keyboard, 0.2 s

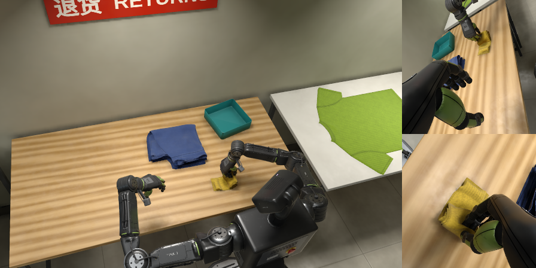R 295 1602 1067, 49 86 12, -85 50 -15, 5, tips 16 39 123, 21 58 125, 4 59 124, -12 56 122, -28 57 109. L -99 1411 817, 6 100 6, -74 9 -67, 59, tips 15 -10 125, 21 -84 125, 4 -84 125, -13 -85 121, -28 -87 110. Base. Camera 1673, 6 77 64, 100 -8 0

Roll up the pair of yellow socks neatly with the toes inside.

R> a7 r2 s2 i1 q2 l3 x5 ring 0 -1 0
